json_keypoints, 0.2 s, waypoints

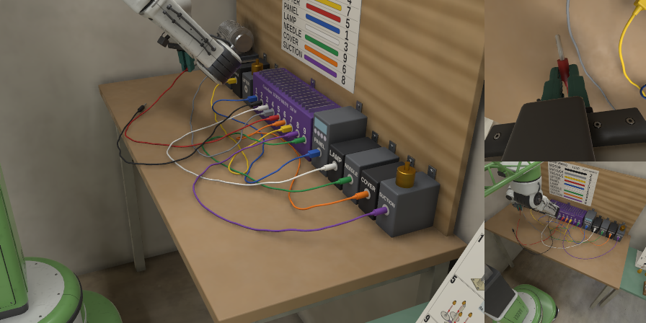R 596 378 952, 14 13 -98, 67 -74 -1, 12. Base. Camera 121 -1336 1553, 32 82 -48, 93 -37 -2
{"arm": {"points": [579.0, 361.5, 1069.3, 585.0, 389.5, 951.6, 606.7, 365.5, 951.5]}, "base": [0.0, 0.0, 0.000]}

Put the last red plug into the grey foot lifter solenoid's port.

{"arm": {"points": [594.3, 324.8, 1069.9, 608.4, 346.1, 952.3, 619.0, 329.1, 952.2]}, "base": [0.2, 0.1, 0.000]}
